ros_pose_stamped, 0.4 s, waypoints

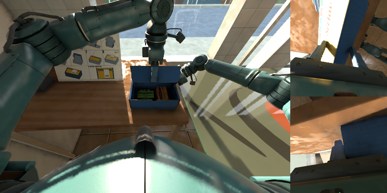R 549 -117 30, 1 76 -65, -100 1 -1, 0. L 453 -35 170, 0 1 -100, -100 1 0, 67. Base. Head 0 49. Camera 107 0 414, 66 0 -75, 0 -100 0
right_pose: {position: {x: 0.5486, y: -0.1168, z: 0.0300}, orientation: {x: -0.639, y: 0.646, z: 0.292, w: 0.300}}
right_gripper: {position: 0.0000}
left_pose: {position: {x: 0.4525, y: -0.0350, z: 0.1696}, orientation: {x: -0.703, y: 0.711, z: 0.003, w: 0.001}}
left_gripper: {position: 0.0674}
base: {forward: 0.0000, left: 0.0000, turn_left: 0.000}
head: {pan: -0.001, tilt: 0.851}

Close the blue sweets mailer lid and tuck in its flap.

right_pose: {position: {x: 0.5488, y: -0.1170, z: 0.0298}, orientation: {x: -0.639, y: 0.646, z: 0.292, w: 0.300}}
left_pose: {position: {x: 0.4473, y: -0.0330, z: 0.1535}, orientation: {x: -0.703, y: 0.711, z: -0.003, w: 0.007}}
left_gripper: {position: 0.0704}
base: {forward: -0.0001, left: 0.0000, turn_left: 0.000}
